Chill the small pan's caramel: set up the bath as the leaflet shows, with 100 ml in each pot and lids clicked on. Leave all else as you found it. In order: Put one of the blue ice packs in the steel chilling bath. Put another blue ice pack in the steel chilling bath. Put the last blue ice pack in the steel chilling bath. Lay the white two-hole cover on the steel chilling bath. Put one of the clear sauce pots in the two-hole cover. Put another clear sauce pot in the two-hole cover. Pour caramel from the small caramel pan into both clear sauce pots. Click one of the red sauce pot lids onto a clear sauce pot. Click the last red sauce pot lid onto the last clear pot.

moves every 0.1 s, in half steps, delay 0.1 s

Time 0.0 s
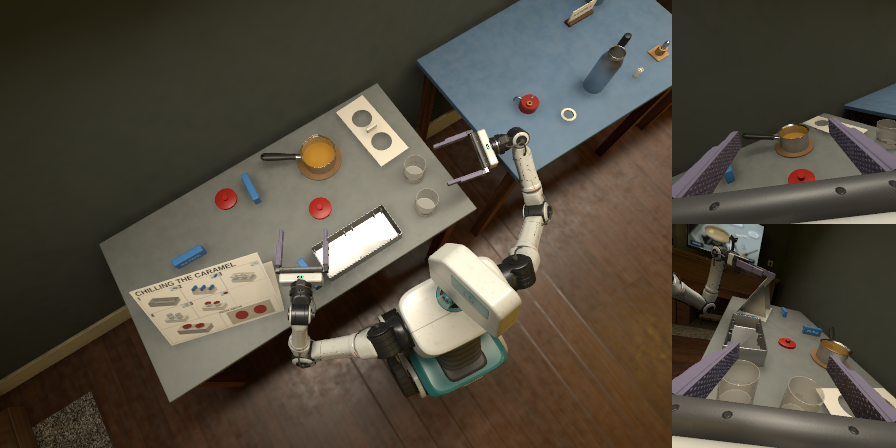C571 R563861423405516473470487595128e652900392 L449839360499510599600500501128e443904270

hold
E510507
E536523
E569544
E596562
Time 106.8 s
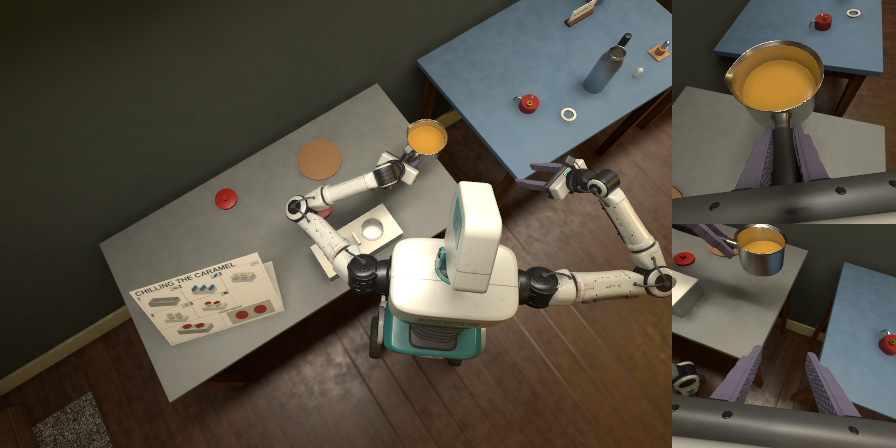C571 R624844404452575546569500572063e693822313 L538859426538574556582500443027e446840376

R498498498 B442498547
B438497550
B436497552
B437497551
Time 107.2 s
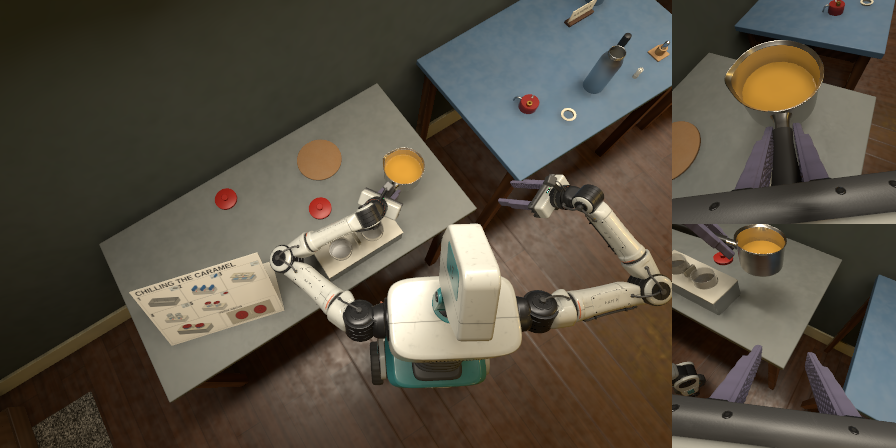C571 R608844387446575538558500582063e690822308 L519859396530574561590500456027e436840336

R502500500500498500500 B441497548
B447497544
R502500500500500500500 B456498537
B466499528
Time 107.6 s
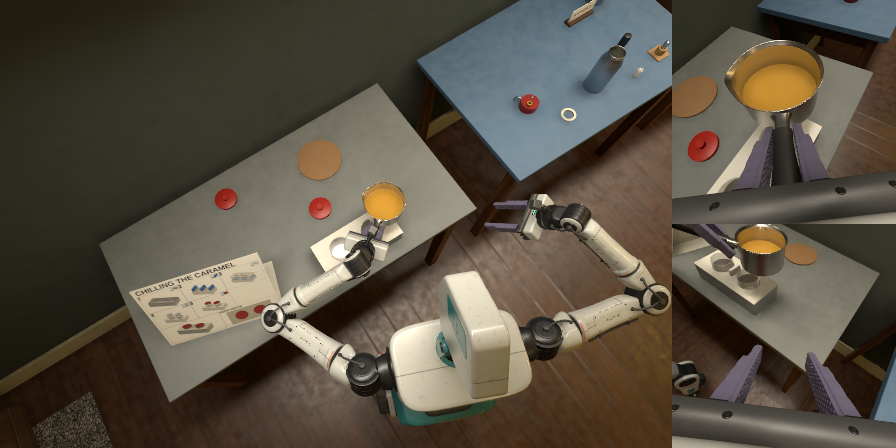C571 R595844368440575530545500589063e687822302 L505859365521574564595501469027e432840292

B477500518
B490500509
R502502502 L501496504
hold
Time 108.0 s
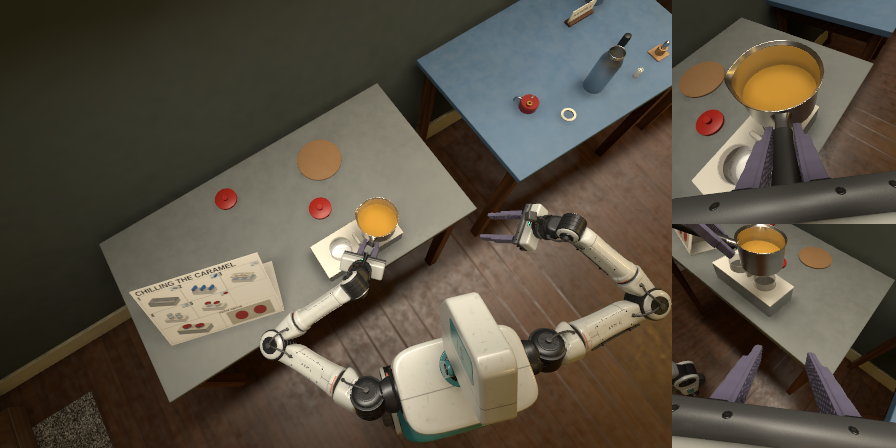C571 R591843361439575527541500591063e686822299 L502859354518574565596501473027e432840274

hold
hold
hold
hold
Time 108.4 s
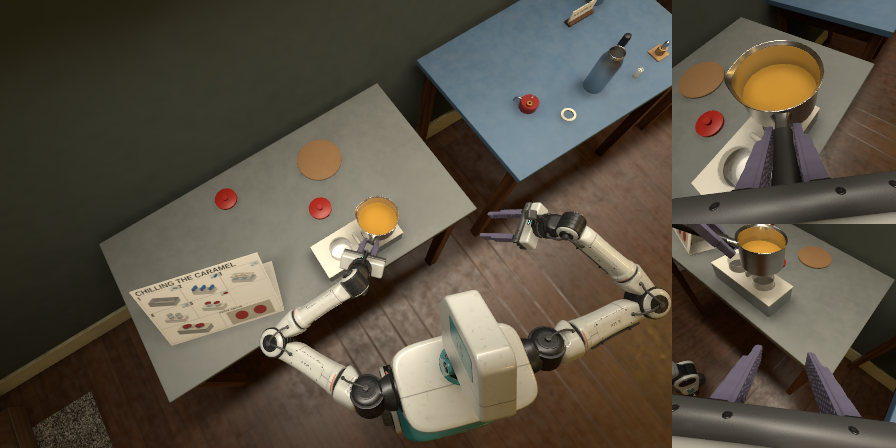C571 R591844362439575527541500591063e686822299 L502859355518574565596501473027e432840275

L505498497503498495500
L511502496502496490500
L517504496501494486500
L521504496500494482500
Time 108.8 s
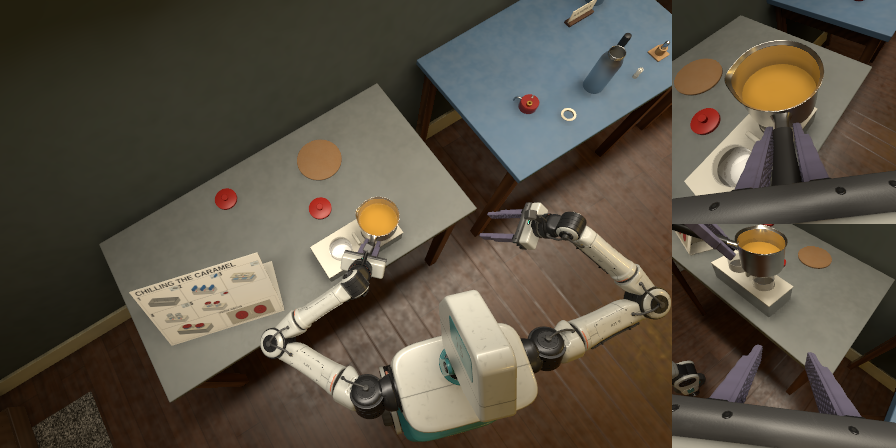C571 R591844362439575527541500591063e686822299 L503860355519574565597496475027e432841274

L526506495501492478500
L529508496499490475500
L530508494499492477500
L528506496500494480500
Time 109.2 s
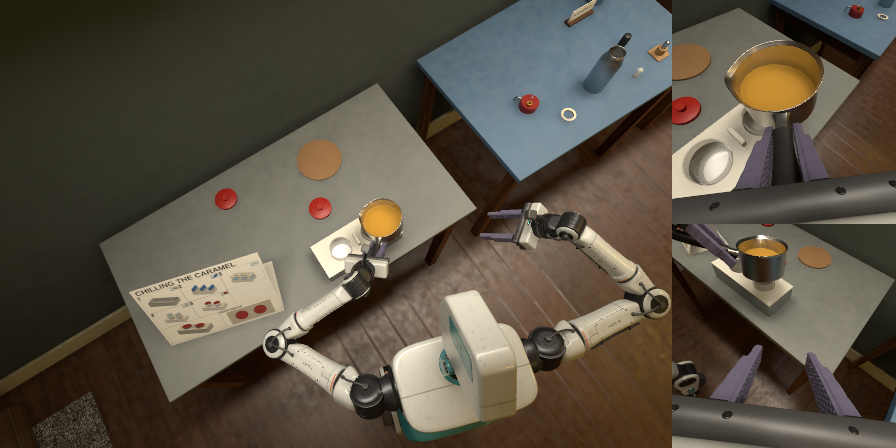C571 R591844362439575527541500591063e686822299 L509863354527572564596479482027e433844274

L528502496500494480500
L528500496500496482500
L528498496502498482500
L526498495501500484500
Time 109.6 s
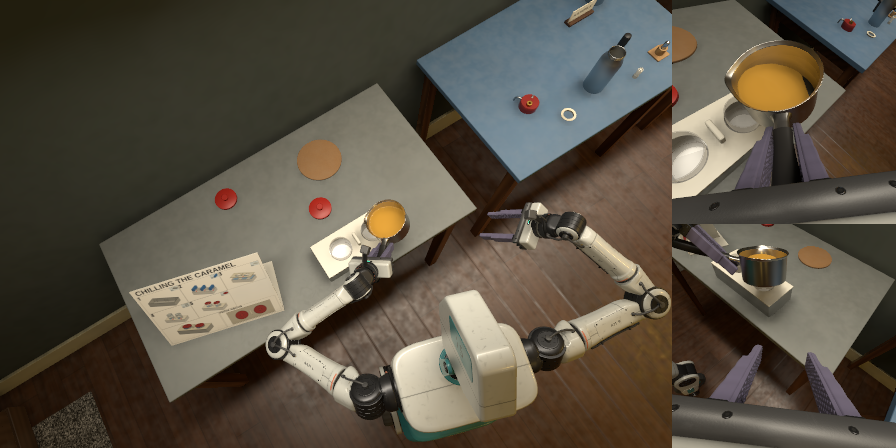C571 R591844362439575527541500591063e686822299 L515864353535570563593466487027e435848273

L524496495503500486500
L521498496503500488500
L517496498504500491500
L511496498504500493500
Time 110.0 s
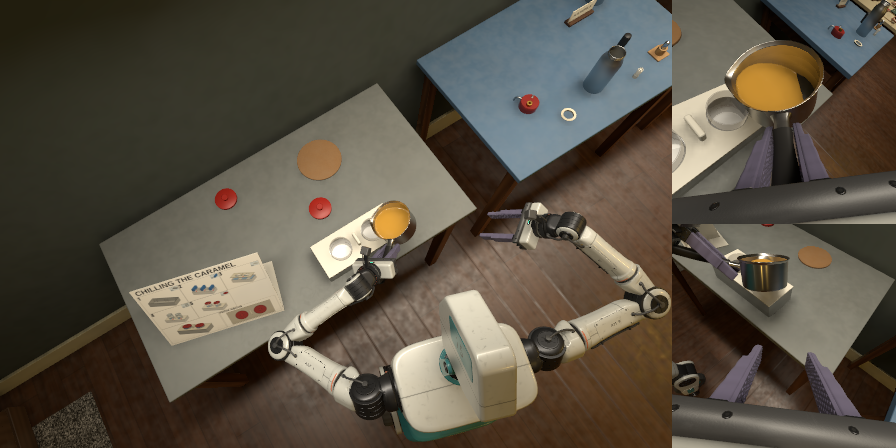C571 R591844362439575527541500591063e686822299 L520865352541567562589456487027e436851272

hold
hold
hold
hold
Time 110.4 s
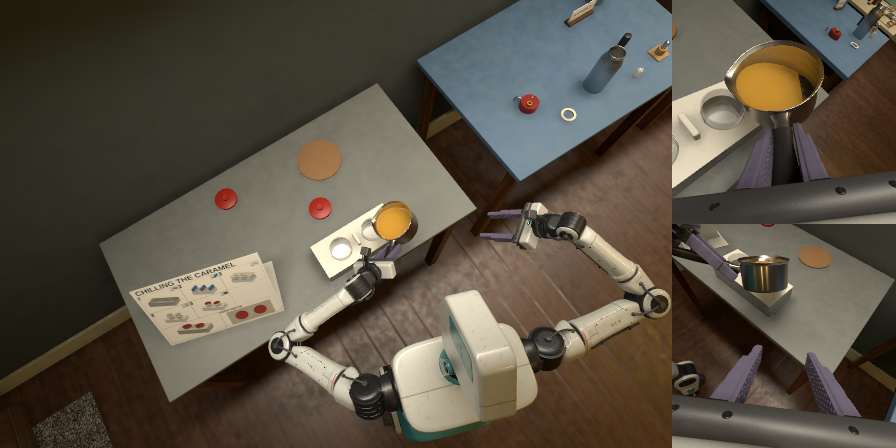C571 R591844362439575527541500591063e686822299 L521865352543566562588455487027e436852272

hold
L500494500
hold
hold
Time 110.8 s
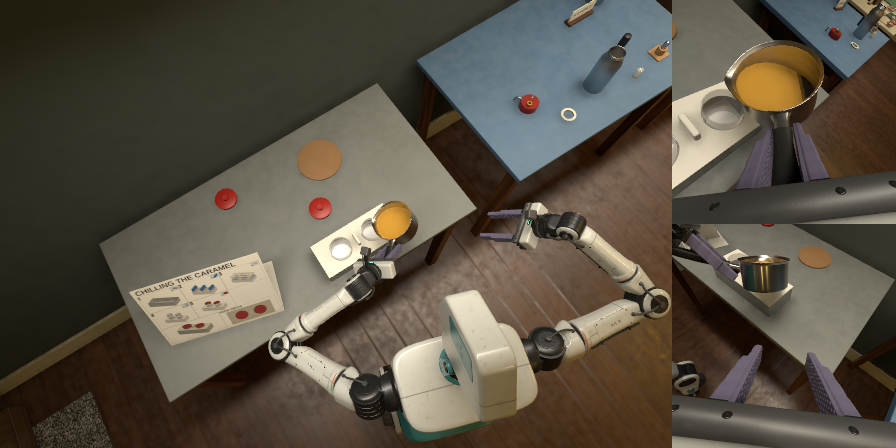C571 R591844362439575527541500591063e686822299 L521865352543566562588455487027e436852272

hold
hold
hold
hold
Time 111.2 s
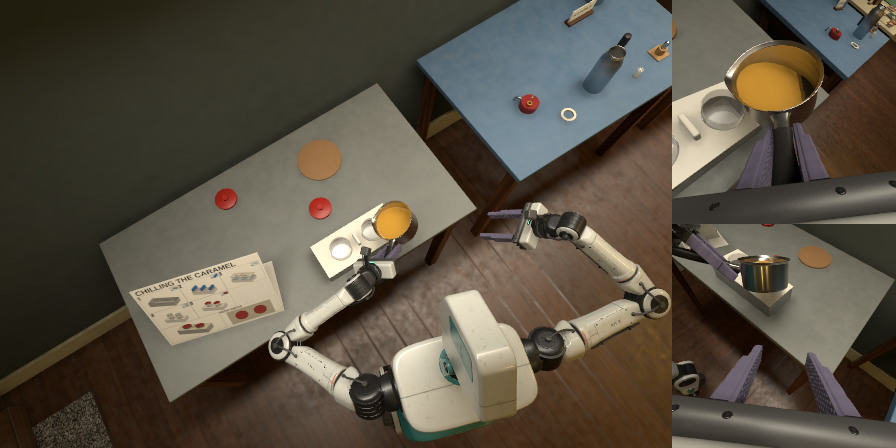C571 R591844362439575527541500591063e686822299 L521865352543566562588455487027e436852272

hold
hold
hold
L500498500
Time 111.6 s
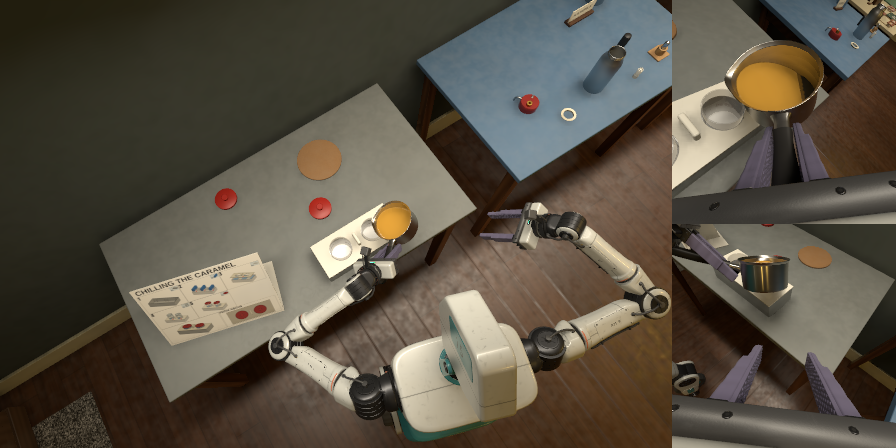C571 R591844362439575527541500591063e686822299 L521865352543566562588455487027e436852272

L500502500505500497500
L500504500504500493500
L498500500503500488500
L500494500502500482500
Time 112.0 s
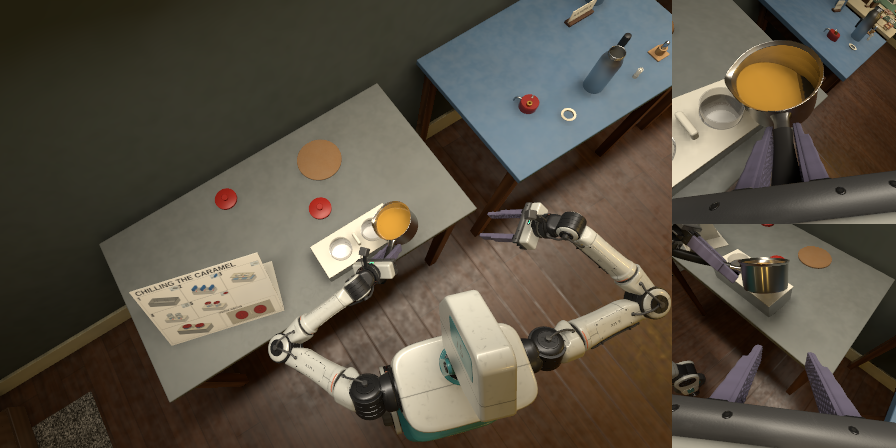C571 R591844362439575527541500591063e686822299 L521866352545564562587452487027e436853271

L500490500502498480500
L498490500502498482500
L498490500503500486500
L498492502504500491500
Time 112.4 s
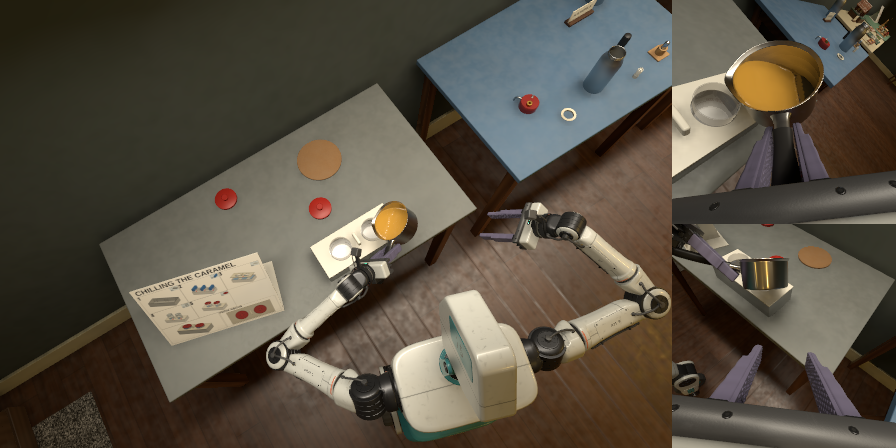C571 R591844362439575527541500591063e686822299 L521866352553559561579440488027e434855265

L500494500
hold
L502494498503500497500
hold
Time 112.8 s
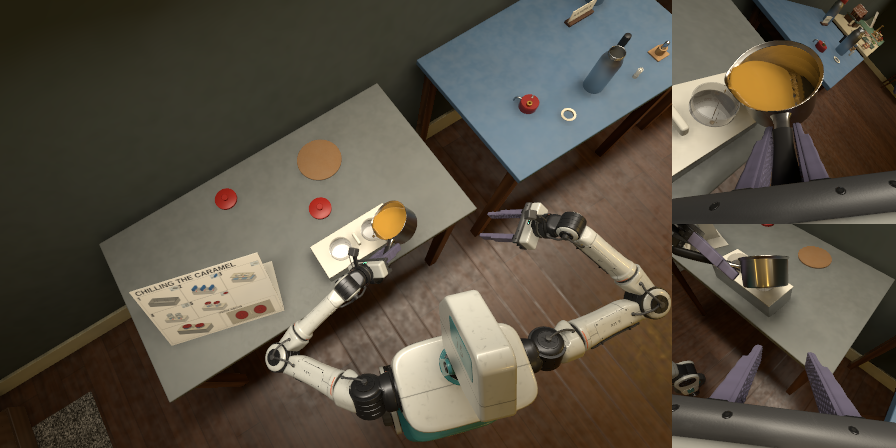C571 R591844362439575527541500591063e686822299 L521865353555557561578438489027e433855264

L498494500
L498494502505500497500
L500494500
hold
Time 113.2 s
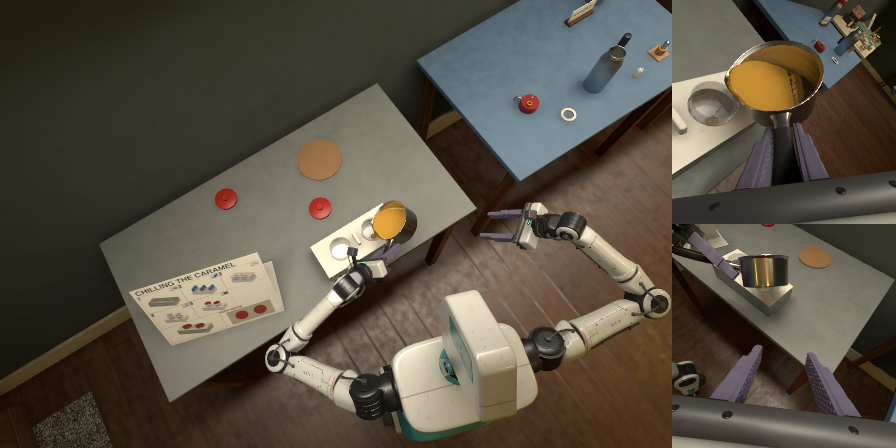C571 R591844362439575527541500591063e686822299 L521865353556557560576436489027e433855263

L500494500505500497500
L500494500
hold
L500494500503500497500
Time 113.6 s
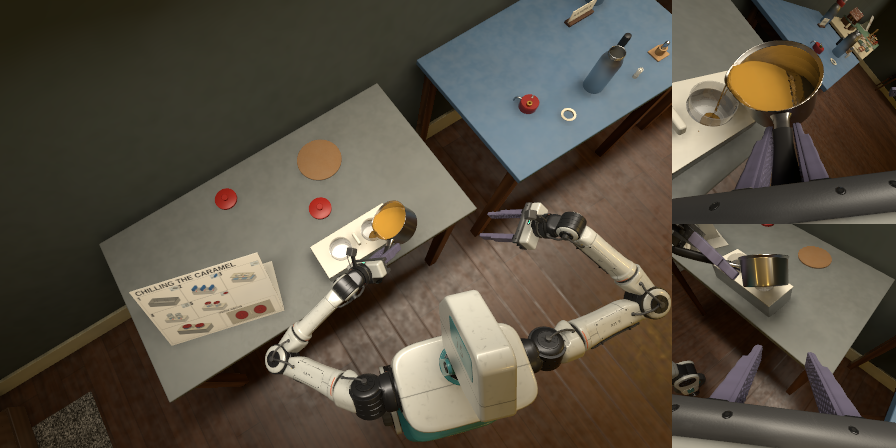C571 R591844362439575527541500591063e686822299 L521865353557556561576435489027e433855263

L500494500
hold
L498494500505500497500
hold
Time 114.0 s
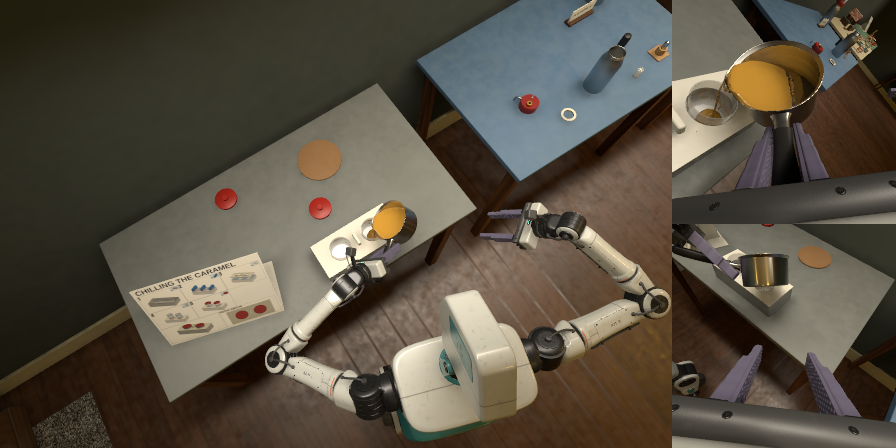C571 R591844362439575527541500591063e686822299 L521865353558555560575434489027e433855262

L498496500505500497500
hold
L500494500503500497500
hold
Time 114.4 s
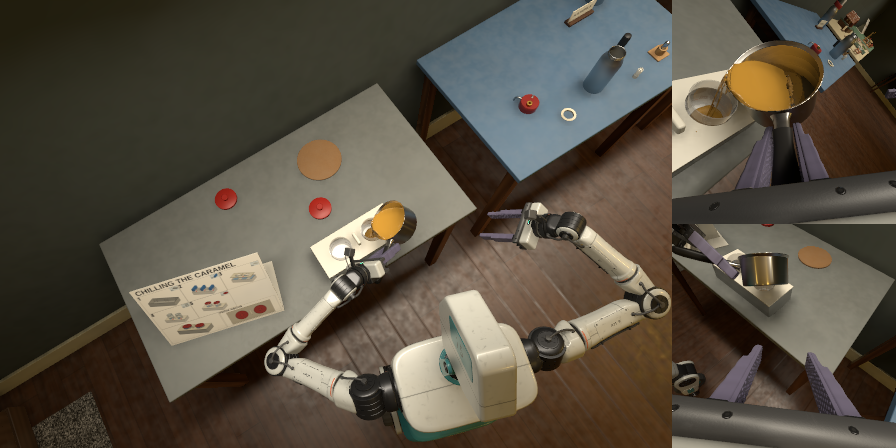C571 R591844362439575527541500591063e686822299 L521865353559554560573433489027e433855261

L500494500505500497500
L500496500505500497500
L500496500503500497500
L500494500
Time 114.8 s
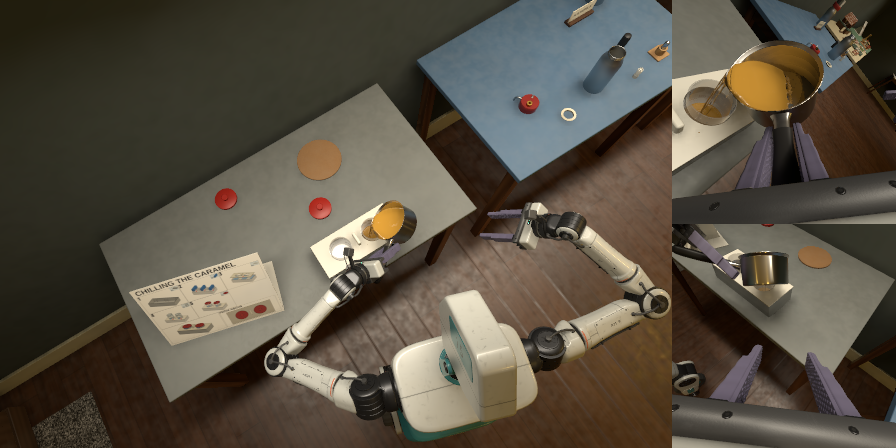C571 R591844362439575527541500591063e686822299 L521865353560553560572432489027e433856261

L500494500505500497500
L500494498505500497500
L498496498503500497500
L498494500503500497500
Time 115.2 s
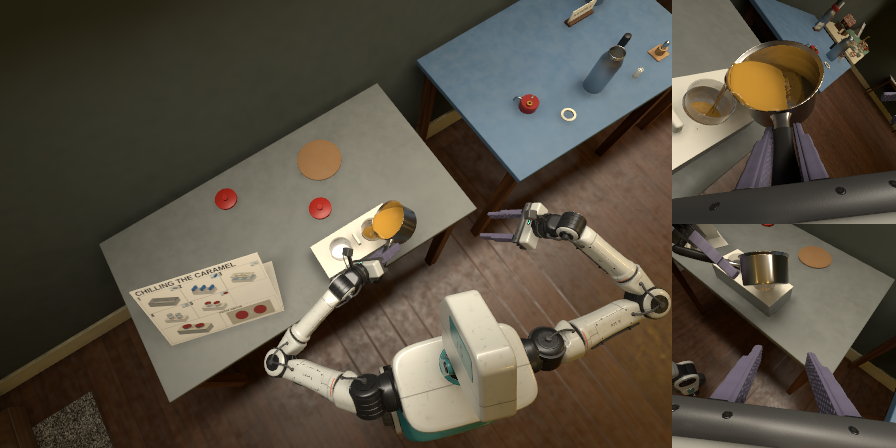C571 R591844362439575527541500591063e686822299 L521864353561553560571430489027e432856260

hold
L500494500505498497500
hold
L500496500503500497500
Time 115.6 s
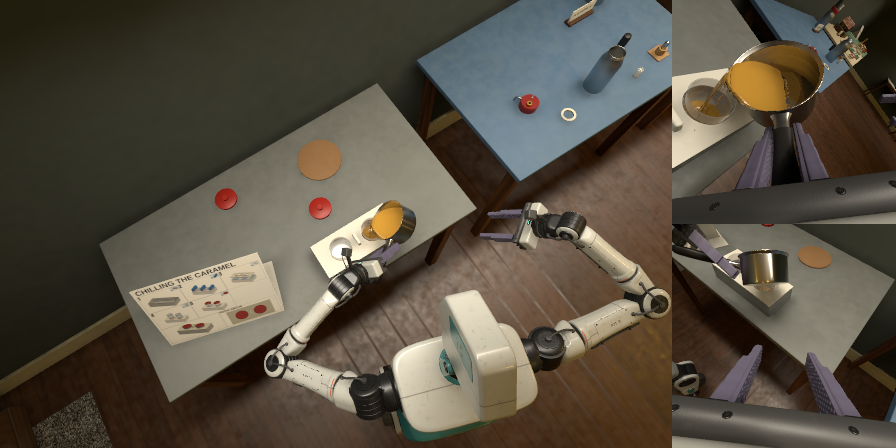C571 R591844362439575527541500591063e686822299 L520864353561552560570429490027e432856260

L500496500503502497500
L498496500503500497500
L498494500503500497500
L500494500503500497500
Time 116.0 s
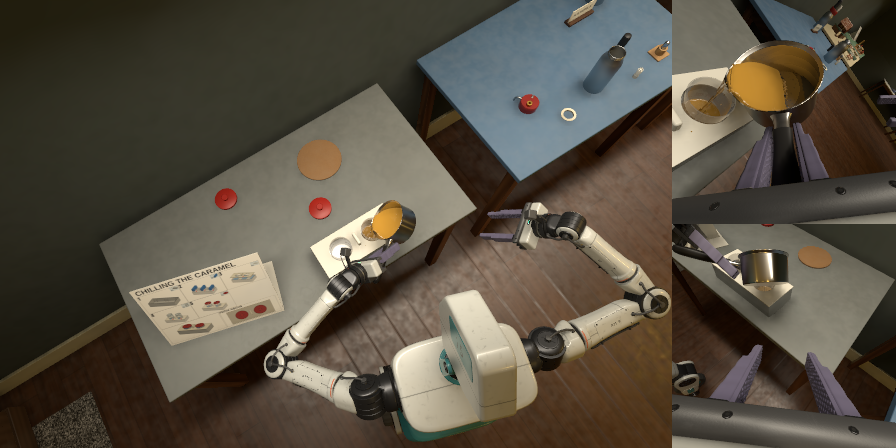C571 R591844362439575527541500591063e686822299 L520864353562551560568428490027e432856259

L500496500505500497500
L500496500505500497500
L498496500503500497500
hold
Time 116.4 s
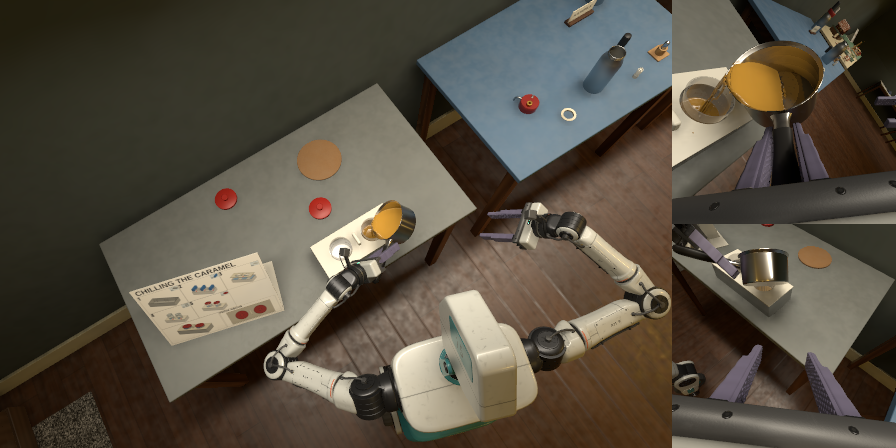C571 R591844362439575527541500591063e686822299 L520864353563549559567426490027e432856258

hold
hold
L500496498505500497500
hold
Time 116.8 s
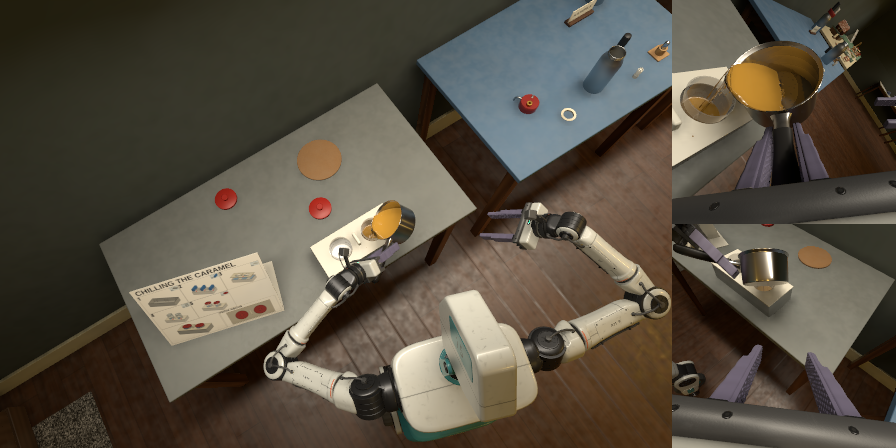C571 R591844362439575527541500591063e686822299 L520864353564549559566426490027e432856258

L500494500503500497500
hold
L500494500503500497500
L498496500
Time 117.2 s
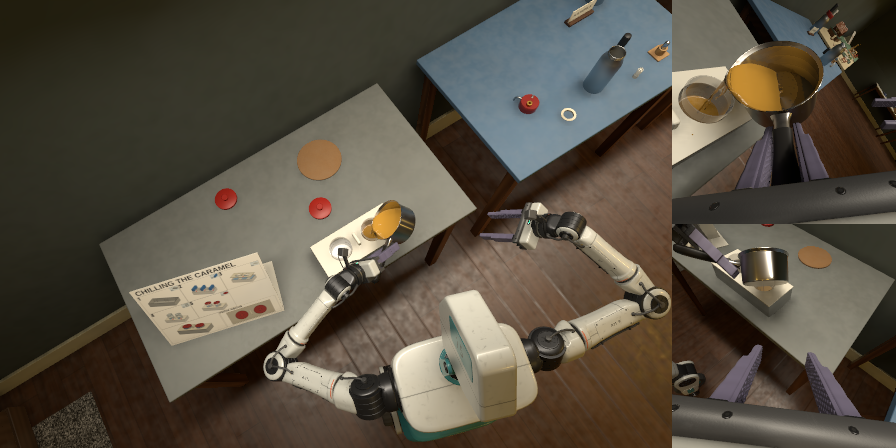C571 R591844362439575527541500591063e686822299 L520864353565548559565424490027e432856258

L498496500503500497500
L500496500503500497500
L500496500503500497500
L498496500503500497500
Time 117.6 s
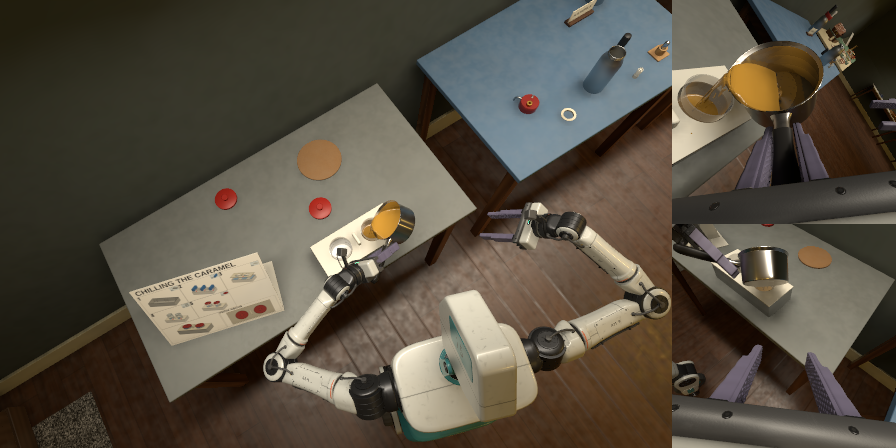C571 R591844362439575527541500591063e686822299 L520864353566547559563423491027e432856257

hold
hold
hold
L502496498504500499500
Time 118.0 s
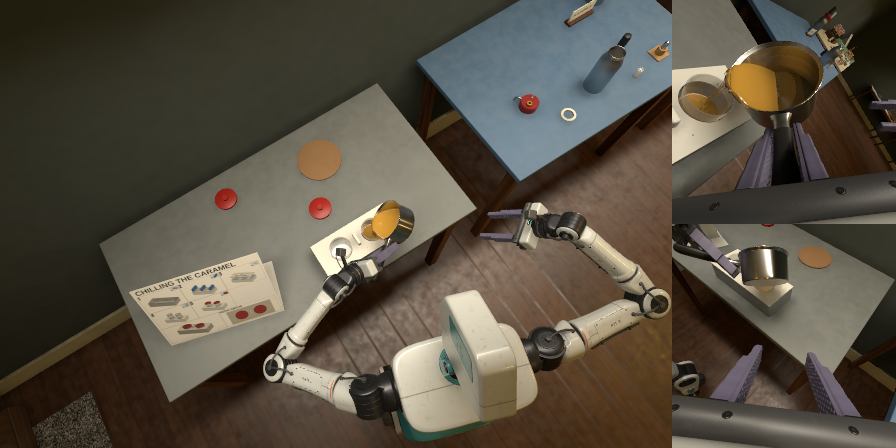C571 R591844362439575527541500591063e686822299 L520864353566547559562422491027e432857257

hold
L500496500504500501500
L500496500505500505500
L504498499504500509500
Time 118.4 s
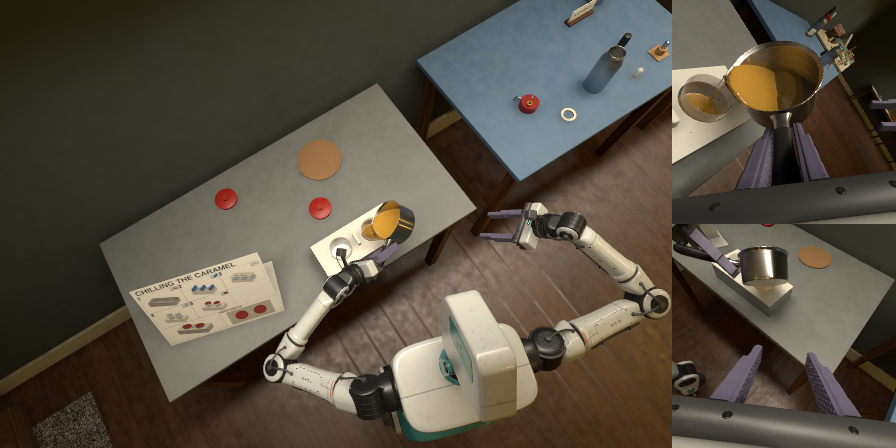C571 R591844362439575527541500591063e686822299 L520864353566547559563423491027e432857257

L504500499505500513500
L504500499507500516500
L504500499507500516500
hold
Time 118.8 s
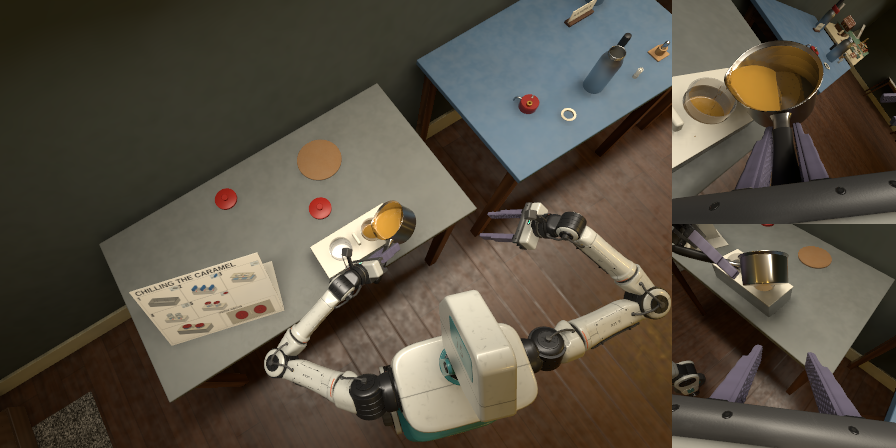C571 R591844362439575527541500591063e686822299 L521865352560553560571431490027e432856260

L500496500503502503500
hold
hold
hold
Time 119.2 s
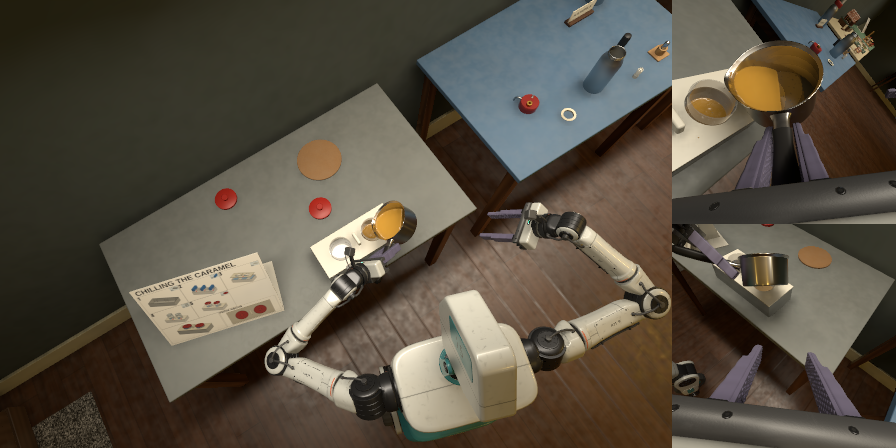C571 R591844362439575527541500591063e686822299 L521865352559555560574433489027e433855262

L497496497
L489496494
L478496487
L469496481
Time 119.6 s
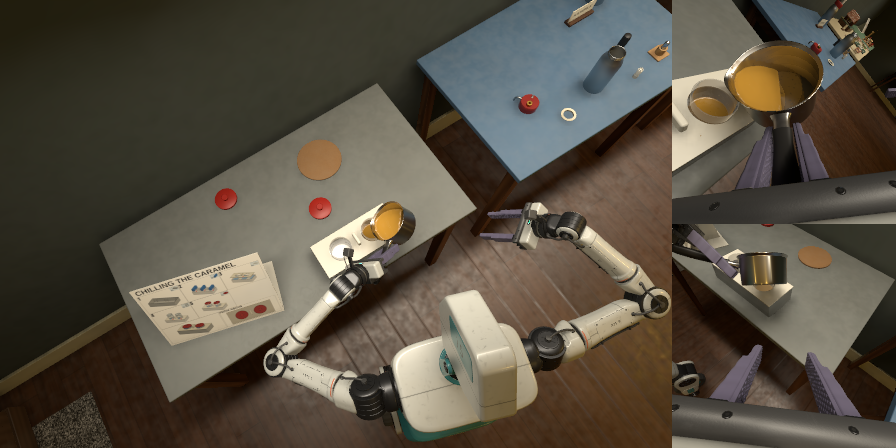C571 R591844362439575527541500591063e686822299 L519865352559555560573433489027e432855260

L457496474
L449496470e469458436
L442496467
L440496464
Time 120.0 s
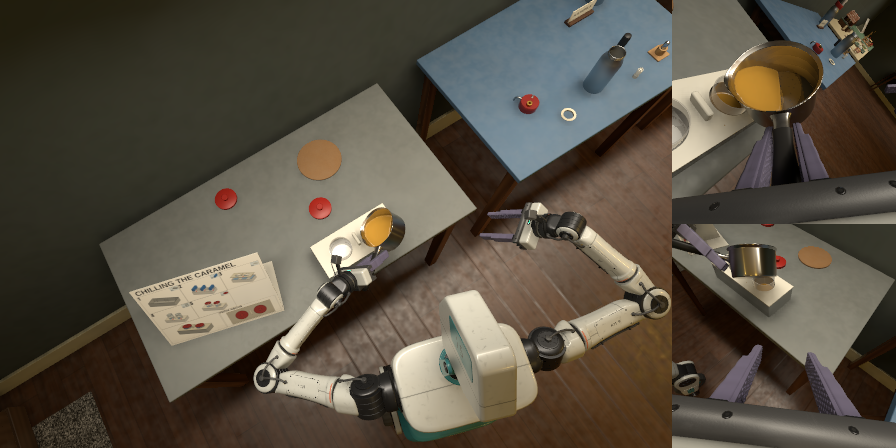C571 R591844362439575527541500591063e686822299 L509865346559554560573433489027e427849250

L440496464
L446498468
L455498474
L464496480
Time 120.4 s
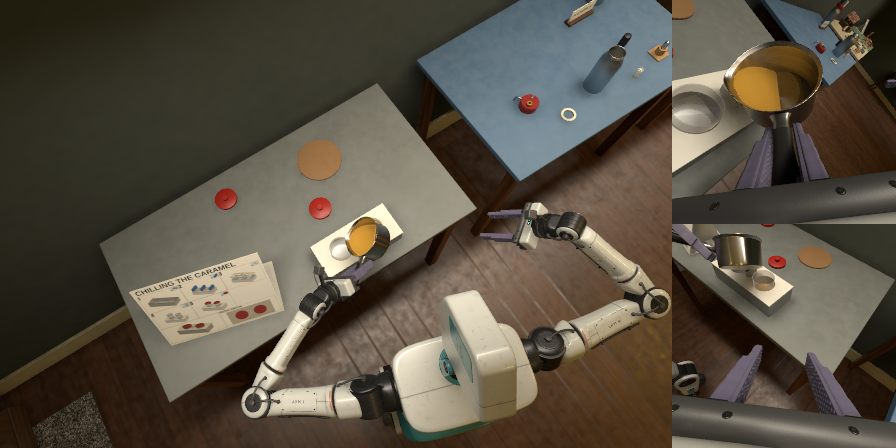C571 R591844362439575527541500591063e686822299 L497865338559554560573433489027e422836233

L474496486503498497500
L485494493502498490500
L492496498500500490500
L496494501500500490500
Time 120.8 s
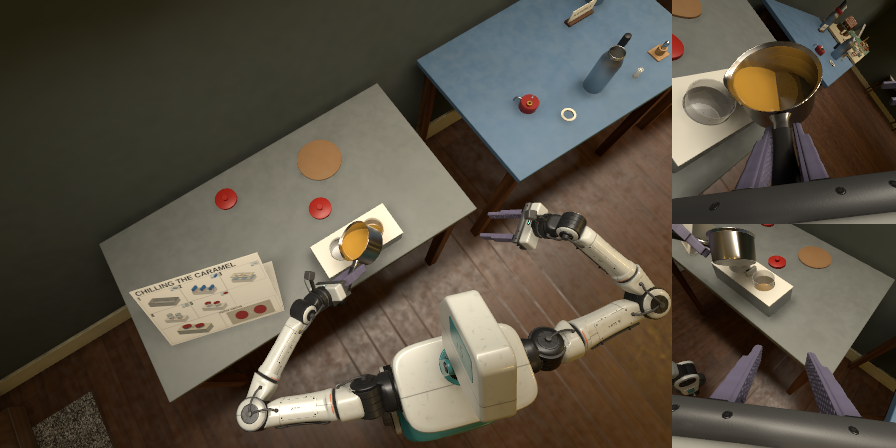C571 R591844362439575527541500591063e686822299 L492864335561552560570430489027e421827226

hold
L500494502503498497500
L500496500503500497500
hold
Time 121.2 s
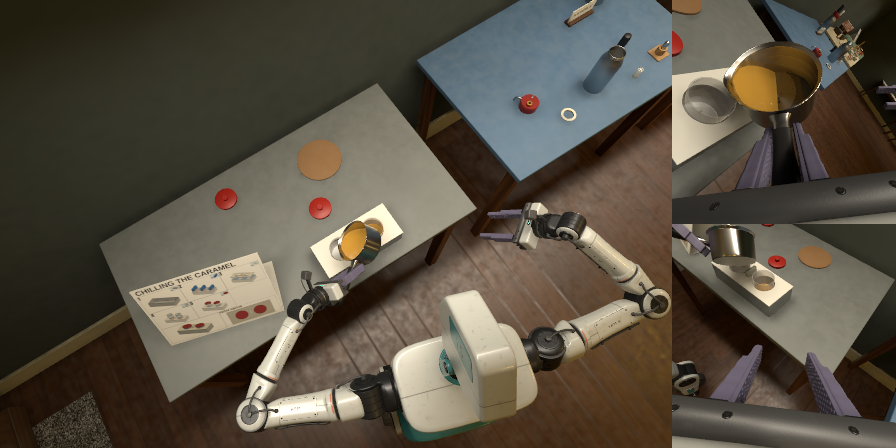C571 R591844362439575527541500591063e686822299 L492864335563550560567427491027e421826226

L500496500503500497500
L502496502503500497500
L502496502503500497500
L500496502503500497500
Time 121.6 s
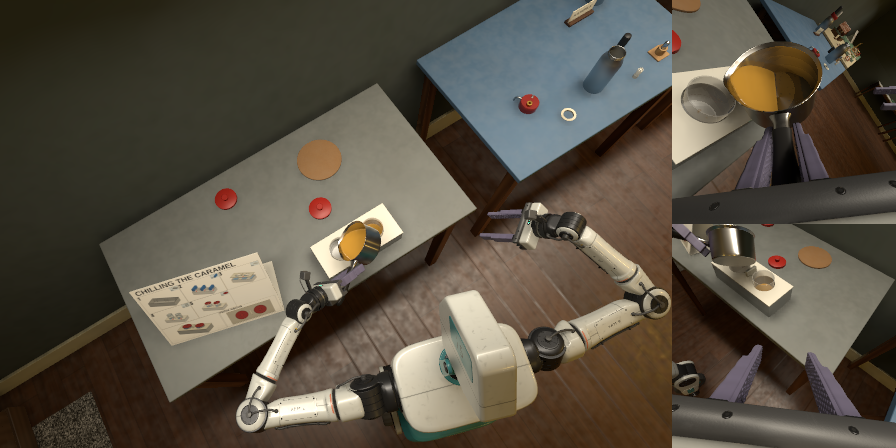C571 R591844362439575527541500591063e686822299 L492864335564549559566425491027e421826225

L500496500503500497500
L502494500503500495500
L502494502
L500496502503500497500
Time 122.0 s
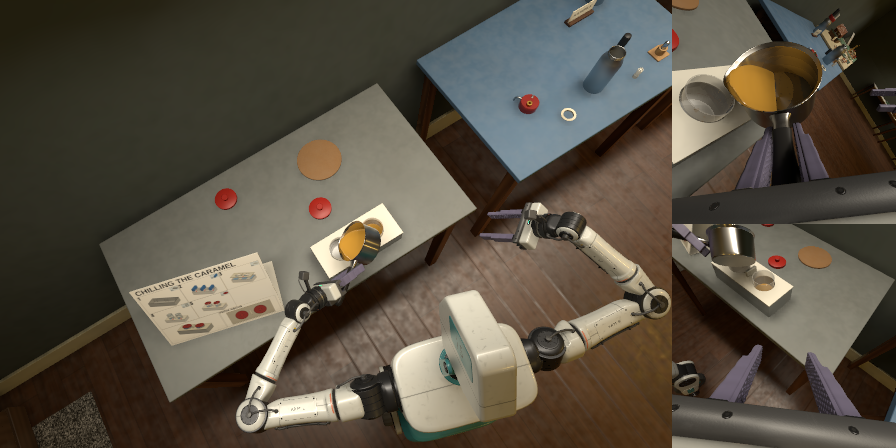C571 R591844362439575527541500591063e686822299 L491864335565547559564423491027e421826225

L500496502503500497500
L500496500503500497500
L500494500503500497500
L500496502503500497500
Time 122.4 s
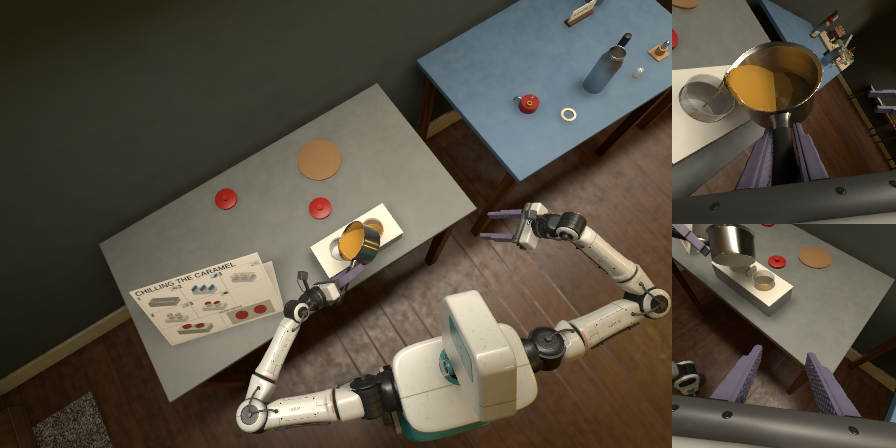C571 R591844362439575527541500591063e686822299 L491864335566546559562422491027e421826225

L502496502503500497500
L502496502503500495500
L500494502503500495500
L500496502503500497500
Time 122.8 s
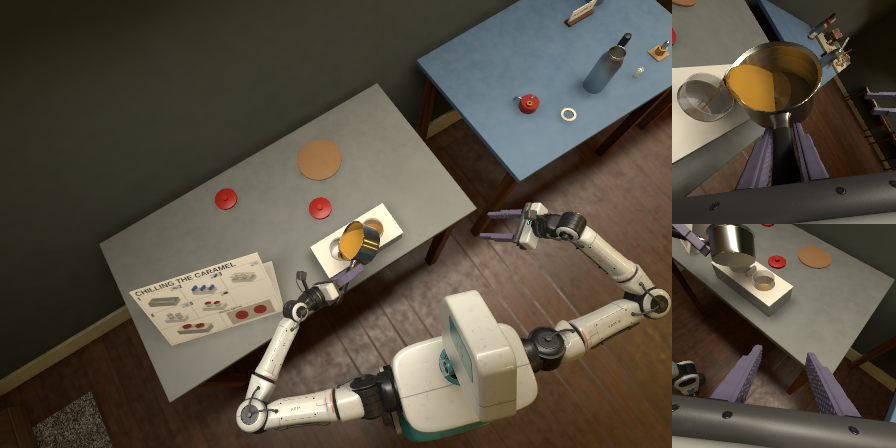C571 R591844362439575527541500591063e686822299 L491864335568544559560420491027e421826225

L500496500503500497500
L502496500503500495500
L500496502
L500496502501500496500
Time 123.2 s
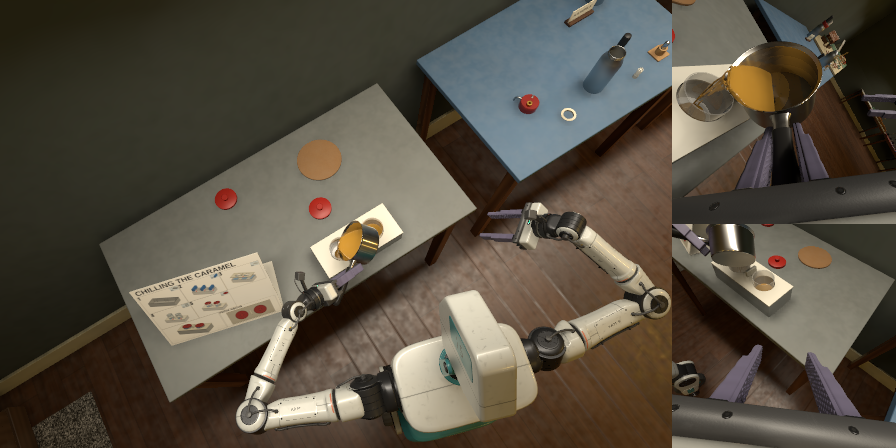C571 R591844362439575527541500591063e686822299 L491864335569542559557419491027e421826225

L500496502501500496500
L502494502503500495500
L502496502503500495500
L500496502
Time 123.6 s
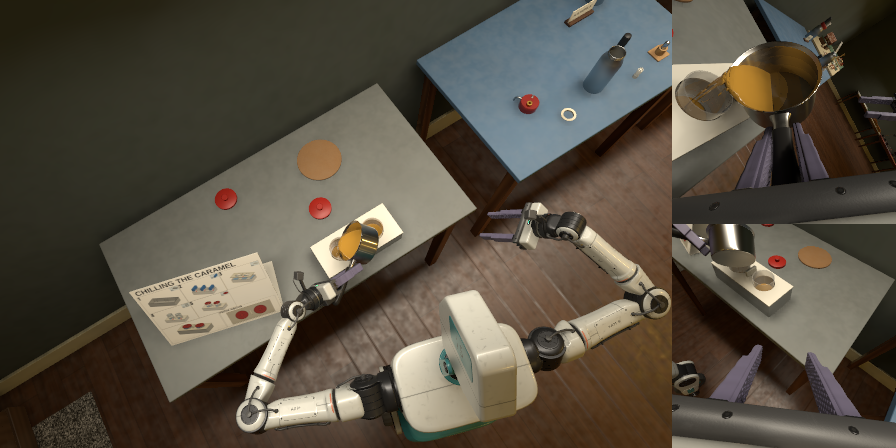C571 R591844362439575527541500591063e686822299 L491863336570541558555417492027e421826225

L500496500501500496500
L500496500501500494500
L500496502503500495500
L500496502503500495500
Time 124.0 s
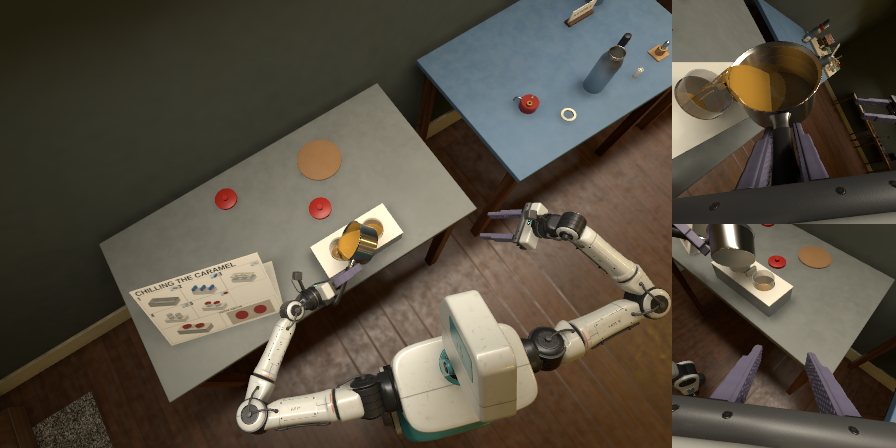C571 R591844362439575527541500591063e686822299 L490863335571539558553415492027e422826225

hold
L500496502501500494500
L500496502
L498498502503500495500
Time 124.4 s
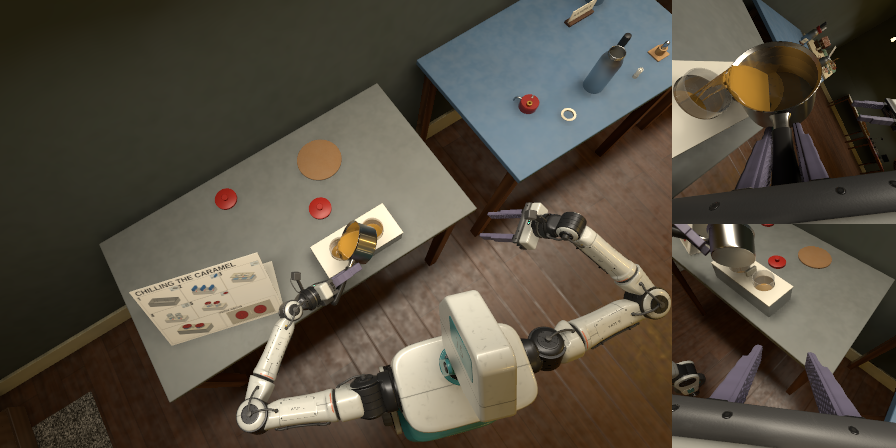C571 R591844362439575527541500591063e686822299 L490863336573537558549413493027e422827225

L500496500503500495500
L500496502501500494500
L498496502501500494500
hold
